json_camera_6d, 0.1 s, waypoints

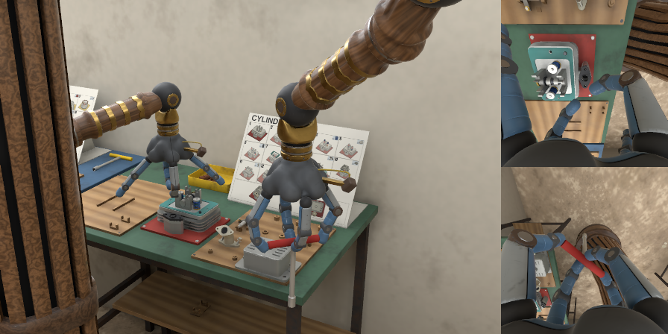R 87 147 1185, 0 93 36, -96 10 -26, 103, tips 0 -61 178, 14 0 178, 0 61 178, -13 0 178. L -226 73 1694, 0 93 37, 28 35 -89, 31, tips 0 25 163, 146 0 158, 0 -25 163, -146 0 157. Base. Camera 807, 0 -93 -36
{"right": {"position": [0.087, 0.147, 1.185], "rotation": [0.278, 0.349, -0.895, -0.961, 0.099, -0.259], "gripper": 0.103, "thumb": [0.000, -0.061, 0.178], "index": [0.014, 0.000, 0.178], "middle": [0.000, 0.061, 0.178], "ring": [-0.013, 0.000, 0.178]}, "left": {"position": [-0.226, 0.073, 1.694], "rotation": [0.960, -0.109, 0.260, 0.282, 0.353, -0.892], "gripper": 0.031, "thumb": [0.000, 0.025, 0.163], "index": [0.146, 0.000, 0.158], "middle": [0.000, -0.025, 0.163], "ring": [-0.146, 0.000, 0.157]}, "base": [0.000, 0.000, 0.000]}

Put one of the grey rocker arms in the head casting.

{"right": {"position": [0.086, 0.147, 1.185], "rotation": [0.278, 0.350, -0.895, -0.961, 0.099, -0.259], "gripper": 0.088, "thumb": [-0.001, -0.031, 0.169], "index": [-0.020, 0.000, 0.152], "middle": [0.003, 0.020, 0.164], "ring": [0.020, 0.000, 0.153]}, "left": {"position": [-0.226, 0.074, 1.694], "rotation": [0.960, -0.099, 0.263, 0.281, 0.348, -0.894], "gripper": 0.186, "thumb": [0.000, 0.108, 0.179], "index": [0.110, 0.000, 0.179], "middle": [0.000, -0.105, 0.180], "ring": [-0.110, 0.000, 0.180]}, "base": [-0.001, 0.000, 0.000]}
